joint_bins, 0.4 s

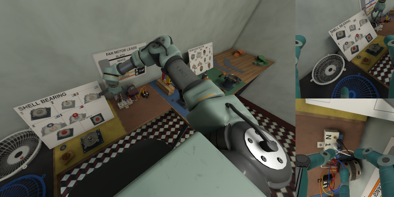R joints 100 19 -125 82 -116 61 -106, 644 -125 164, 38 -3 -92, 87 -33 37, 39, tips 0 -28 147, 24 14 147, -24 14 147. L joints -31 45 79 110 -89 101 -152, 283 510 375, 80 -54 -25, -50 -84 21, 142, tips 0 82 147, 71 -41 147, -71 -41 147. Torso joints 443. Base. Head -33 48. Camera 91 -41 675, 57 -37 -74, -54 -84 0

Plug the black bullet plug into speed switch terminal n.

116 125 143 76 171 142 57 70 128 128 128 128 128 128 128 128 128 128 128 128 128 128 128 128 255 128 128 128 128 128 128 128 128 128 128 128 128 128 128 128
